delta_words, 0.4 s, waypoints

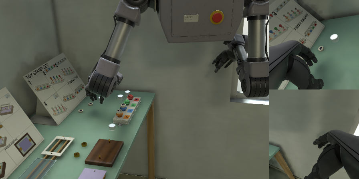R 404 527 1487, -57 82 10, 20 1 98, 96, tips 15 -12 123, 26 105 124, 5 106 125, -16 106 122, -40 102 103. L -228 674 1451, 1 100 0, 69 0 -73, 44, tips 15 -17 124, 23 -77 126, 5 -76 125, -11 -40 66, -27 -38 59. Base. Camera 759, -2 39 92, 100 4 0

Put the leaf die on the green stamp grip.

R right 0 L left 49 away 15 ccw 31 tipleft 1 close 1t500500500i500500500r500500500l500500500 B500500500
